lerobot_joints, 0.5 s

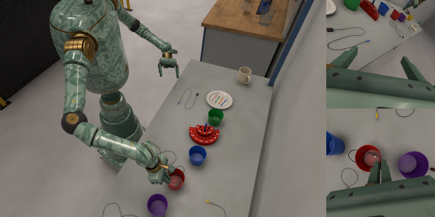R joints 8 69 -19 74 -122 56 -14, 421 -611 125, 41 -6 -91, -16 -99 -1, 6. L joints 19 41 -47 91 126 -51 129, 392 101 118, 16 -90 -40, -89 -30 34, 110. Torso joints 493. Base. Camera 450 -993 1033, -7 66 -75, 100 7 -2
{"right_j1.pos": 7.8, "right_j2.pos": 69.3, "right_j3.pos": -19.3, "right_j4.pos": 74.2, "right_j5.pos": -121.9, "right_j6.pos": 56.4, "right_j7.pos": -14.5, "right_grip.pos": 5, "left_j1.pos": 19.3, "left_j2.pos": 41.2, "left_j3.pos": -47.1, "left_j4.pos": 90.7, "left_j5.pos": 126.2, "left_j6.pos": -50.6, "left_j7.pos": 128.8, "left_grip.pos": 100, "t1.pos": 493.4, "forward.pos": 0.0, "left.pos": 0.0, "turn_left.pos": 0.0}

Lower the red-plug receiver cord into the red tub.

{"right_j1.pos": 26.4, "right_j2.pos": 57.6, "right_j3.pos": -29.6, "right_j4.pos": 63.1, "right_j5.pos": -133.7, "right_j6.pos": 63.3, "right_j7.pos": -16.1, "right_grip.pos": 0, "left_j1.pos": 19.3, "left_j2.pos": 41.3, "left_j3.pos": -47.0, "left_j4.pos": 90.7, "left_j5.pos": 126.3, "left_j6.pos": -50.6, "left_j7.pos": 128.8, "left_grip.pos": 100, "t1.pos": 493.4, "forward.pos": 0.1, "left.pos": 0.0, "turn_left.pos": 0.0}
